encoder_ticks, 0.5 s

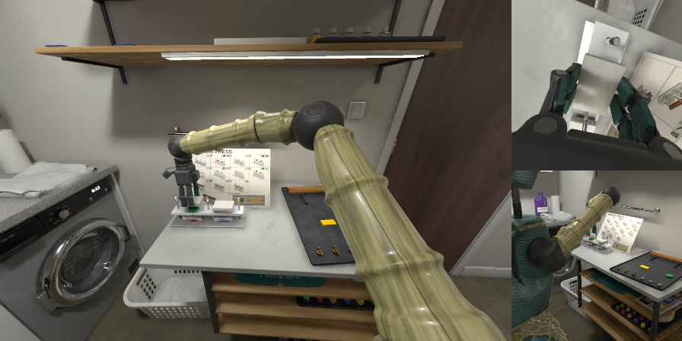R joints 121 5 60 78 -53 -74 -19, 792 147 120, 0 0 -100, 98 -20 0, 55. Torso joints 458. Base. Camera 141 -17 540, 89 -16 -42, -18 -98 0
3429,2109,2728,2938,1450,1208,1827,55,458,0,0,2048

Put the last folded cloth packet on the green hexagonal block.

3424,2114,2737,2940,1441,1203,1833,51,457,0,0,2048
